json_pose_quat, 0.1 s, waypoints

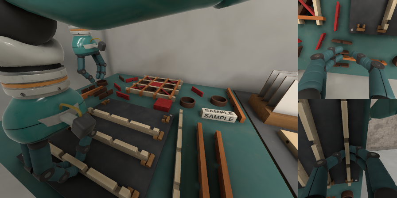R 287 177 853, -8 2 -100, -97 25 8, 3, tips 0 -11 144, 12 9 146, -12 9 146. L 570 299 921, 7 -1 -100, -97 24 -7, 20, tips 0 19 145, 12 -18 147, -12 -18 147. Base. Head 10 30. Camera 197 15 1059, 85 15 -50, 17 -99 0
{"right": {"position": [0.287, 0.177, 0.853], "rotation": [0.024, 0.613, -0.789, -0.033], "gripper": 0.003, "thumb": [0.000, -0.011, 0.144], "index": [0.012, 0.009, 0.146], "middle": [-0.012, 0.009, 0.146]}, "left": {"position": [0.570, 0.299, 0.921], "rotation": [0.027, -0.617, 0.786, -0.026], "gripper": 0.020, "thumb": [0.000, 0.019, 0.145], "index": [0.012, -0.018, 0.147], "middle": [-0.012, -0.018, 0.147]}, "base": [0.000, 0.000, 0.000], "head": [0.170, 0.525]}

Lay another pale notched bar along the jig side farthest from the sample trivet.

{"right": {"gripper": 0.004, "thumb": [0.000, -0.013, 0.144], "index": [0.012, 0.011, 0.146], "middle": [-0.012, 0.011, 0.146]}, "left": {"rotation": [0.027, -0.614, 0.789, -0.026], "gripper": 0.021, "thumb": [0.000, 0.018, 0.145], "index": [0.012, -0.019, 0.146], "middle": [-0.012, -0.019, 0.146]}, "head": [0.171, 0.517]}
